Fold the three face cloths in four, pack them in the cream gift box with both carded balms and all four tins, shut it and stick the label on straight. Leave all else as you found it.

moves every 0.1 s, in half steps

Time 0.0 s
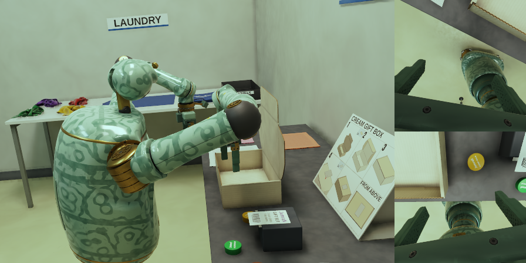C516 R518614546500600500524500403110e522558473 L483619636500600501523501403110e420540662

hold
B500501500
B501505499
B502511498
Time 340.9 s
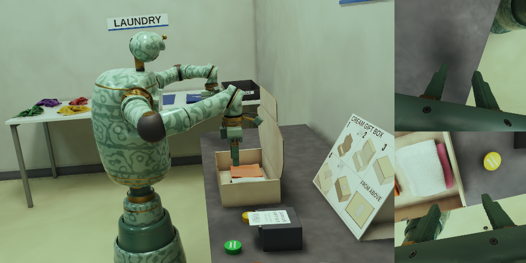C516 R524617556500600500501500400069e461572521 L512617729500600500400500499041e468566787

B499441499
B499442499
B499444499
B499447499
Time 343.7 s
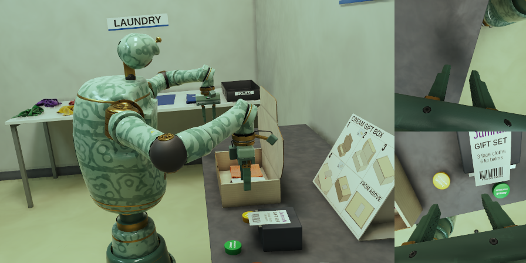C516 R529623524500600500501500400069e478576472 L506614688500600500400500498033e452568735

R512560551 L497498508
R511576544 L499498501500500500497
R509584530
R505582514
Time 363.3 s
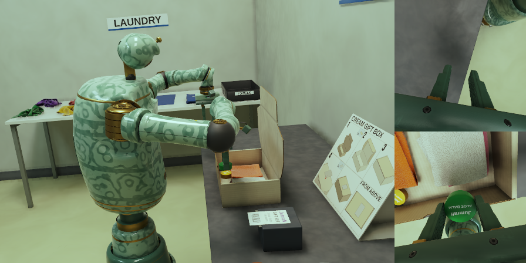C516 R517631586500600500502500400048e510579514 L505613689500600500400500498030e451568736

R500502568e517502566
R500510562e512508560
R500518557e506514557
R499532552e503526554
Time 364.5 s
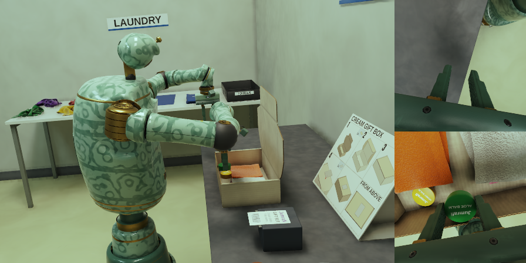C516 R517641607500600500502500400048e513586534 L505613689500600500400500498030e451568736

R497538500
R497542500
R497546500
R499546501
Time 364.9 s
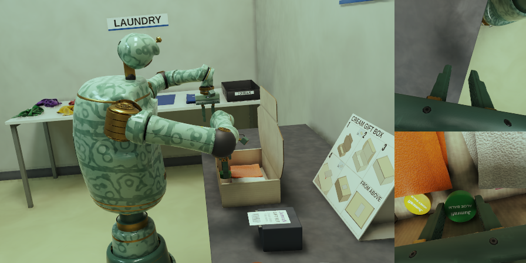C516 R517650607500600500502500400048e511593535 L505613689500600500400500498030e451568736

R500540500e489536502
R507528499
R513516499
R510506499
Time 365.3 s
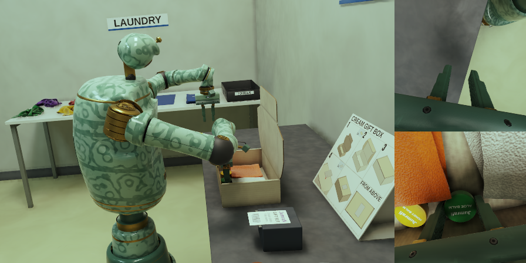C516 R518657607500600500502500400048e509598535 L505613689500600500400500498030e451568736

R503502500
hold
hold
R500500500
R501502501501498501500
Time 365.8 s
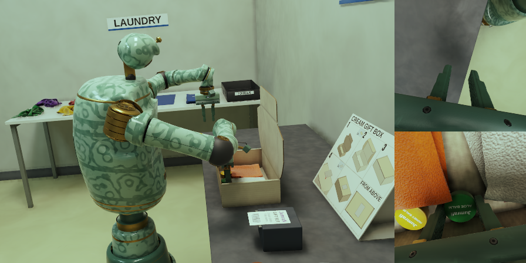C516 R519657607501600500502500400048e509598535 L505613689500600500400500498030e451568736

hold
hold
hold
R499500501500500500510
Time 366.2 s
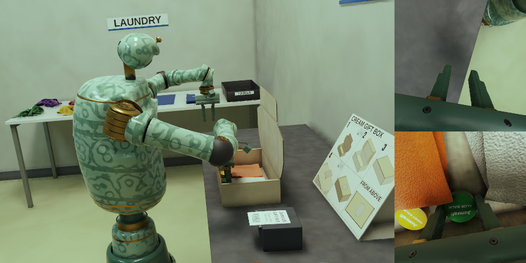C516 R519657607500600500503500400052e509599535 L505613689500600500400500498030e451568736

hold
R499500499
hold
hold
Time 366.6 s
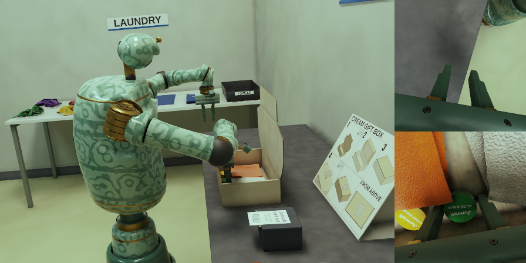C516 R519657607500600500503500400058e509599535 L505613689500600500400500498030e451568736

hold
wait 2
R500476500
R500454500500502500500
R500436500
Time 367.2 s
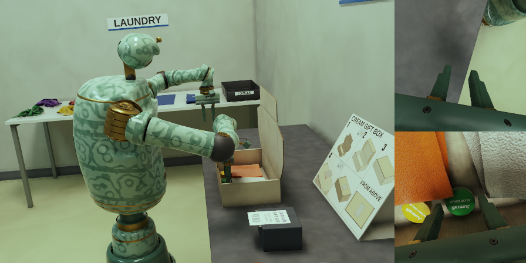C516 R519651607500600500502500400058e510595535 L505613689500600500400500498030e451568736

R500430500500502500506
R503426494
R506428486499500501505e510452491
R508438482
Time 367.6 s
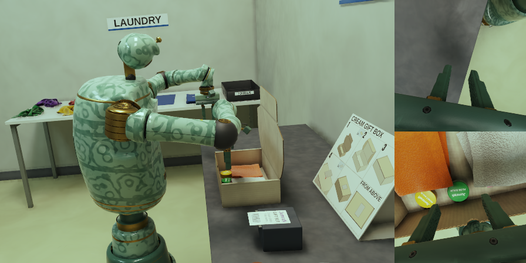C516 R520636606500600500501500400068e513585533 L505613689500600500400500498030e451568736

R509448481
R505470487
R500490494
hold
hold
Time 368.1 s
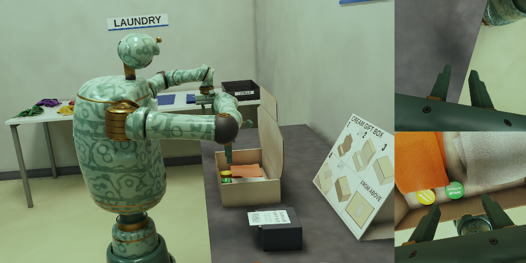C516 R521631603499600500501500400068e514579531 L505613689500600500400500498030e451568736

hold
hold
R497498473
R495496445
R496496428
